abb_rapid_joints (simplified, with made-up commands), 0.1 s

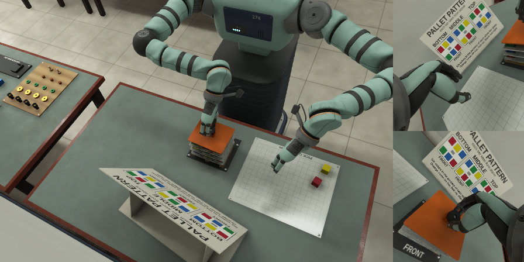R joints 96 32 -78 103 86 -108 132, 513 20 145, 1 0 -100, 100 -8 1, 25, tips 12 20 104, 18 58 105, 3 57 105. L joints 64 80 -48 102 103 -64 38, 558 281 175, -6 -14 -99, -94 35 1, 38, tips 13 -14 104, 18 -65 106, 4 -65 105. Torso joints 205. Base. Camera 1018 314 1008, -46 -32 -83, -44 89 -11
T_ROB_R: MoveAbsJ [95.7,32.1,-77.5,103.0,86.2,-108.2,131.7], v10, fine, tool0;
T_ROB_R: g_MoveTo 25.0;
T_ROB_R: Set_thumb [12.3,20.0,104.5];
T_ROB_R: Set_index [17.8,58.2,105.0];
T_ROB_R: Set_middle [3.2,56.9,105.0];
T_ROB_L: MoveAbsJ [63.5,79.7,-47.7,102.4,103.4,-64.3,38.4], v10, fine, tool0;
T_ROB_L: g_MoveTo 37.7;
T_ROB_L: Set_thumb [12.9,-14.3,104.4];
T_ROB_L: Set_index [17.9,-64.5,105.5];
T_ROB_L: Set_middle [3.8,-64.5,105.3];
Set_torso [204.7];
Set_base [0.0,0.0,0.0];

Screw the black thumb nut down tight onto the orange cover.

T_ROB_R: MoveAbsJ [95.7,32.0,-77.4,102.8,86.5,-108.3,131.5], v10, fine, tool0;
T_ROB_R: g_MoveTo 26.5;
T_ROB_R: Set_thumb [12.4,19.5,104.4];
T_ROB_R: Set_index [17.8,59.0,105.0];
T_ROB_R: Set_middle [3.3,57.7,104.8];
T_ROB_L: g_MoveTo 38.0;
T_ROB_L: Set_thumb [13.0,-14.2,104.4];
